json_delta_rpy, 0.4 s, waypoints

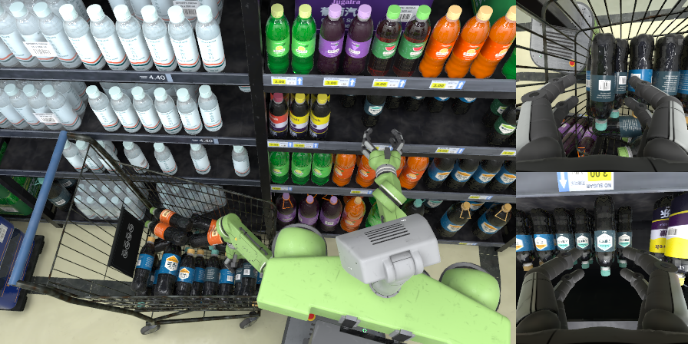R 579 38 1187, 95 18 -25, -19 98 0, 60, tips 19 -38 146, 18 38 146, -18 37 147, -18 -37 147. L 182 426 685, -28 -23 -93, -19 96 -19, 77, tips 19 47 147, 18 -46 147, -18 -46 147, -18 46 147. Base. Camera -257 151 2432, 44 17 -88, 27 -96 -5

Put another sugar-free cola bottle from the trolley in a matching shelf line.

{"right": {"position": {"x": -0.4, "y": -0.3, "z": 0.2}, "grip": 0.47, "thumb": {"thumb_x": 0.0, "thumb_y": 0.2, "thumb_z": 0.0}, "index": {"index_x": 0.0, "index_y": -0.2, "index_z": 0.0}, "middle": {"middle_x": 0.0, "middle_y": 0.0, "middle_z": 0.4}, "ring": {"ring_x": 0.0, "ring_y": -0.3, "ring_z": 0.0}}, "left": {"position": {"x": -28.5, "y": -10.7, "z": -58.2}, "rotation": {"roll": -2.4, "pitch": -18.9, "yaw": 3.8}, "thumb": {"thumb_x": 0.0, "thumb_y": -0.2, "thumb_z": 0.0}, "index": {"index_x": 0.0, "index_y": 0.2, "index_z": 0.3}, "middle": {"middle_x": 0.0, "middle_y": 0.1, "middle_z": 0.0}, "ring": {"ring_x": 0.0, "ring_y": 0.3, "ring_z": 0.0}}, "base": {"forward": -0.1, "left": 0.0, "turn_left": 0.0}}
